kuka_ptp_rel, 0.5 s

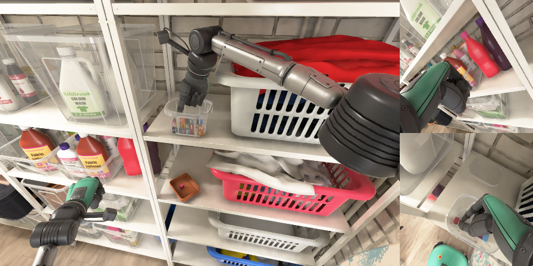R joints 97 -7 -83 45 88 -75 56, 548 161 1267, -34 30 -89, 94 9 -33, 0, tips 16 36 125, 17 55 126, 7 44 69, -10 41 61, -22 40 55. L joints -28 3 23 125 5 -33 10, 388 411 1016, 46 19 -87, -80 -33 -50, 0, tips 21 -44 80, 18 -48 125, 6 -44 75, -10 -40 66, -22 -38 60. Torso joints 453. Camera 86 16 1529, 80 15 -58, 18 -98 0

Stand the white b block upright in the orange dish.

R: PTP_REL {A1 1.45, A2 6.58, A3 -2.68, A4 15.49, A5 -8.21, A6 6.48, A7 9.28}
